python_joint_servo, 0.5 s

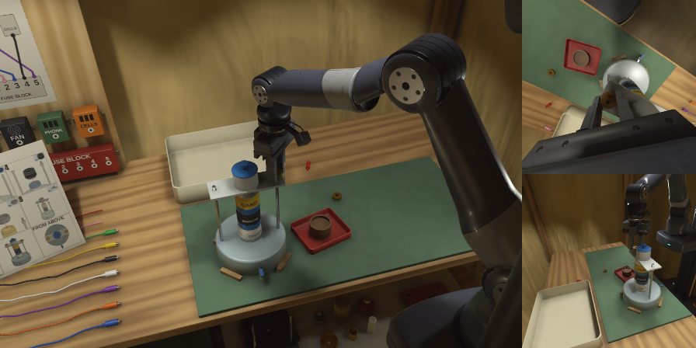R joints -32 45 63 0 72 166, 525 290 1057, 0 0 -100, -72 69 0, 27. Torso joints 582. Base. Camera -299 498 1761, 75 -16 -64, -24 -97 -5
arm.servo_j([-0.556, 0.788, 1.101, 0.003, 1.254, 2.889])
arm.gripper.move(0.027)
torso.move(0.582)
base.move(0.000, 0.000, 0.000)

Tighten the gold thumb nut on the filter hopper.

arm.servo_j([-0.558, 0.789, 1.100, 0.002, 1.256, 1.875])
arm.gripper.move(0.034)
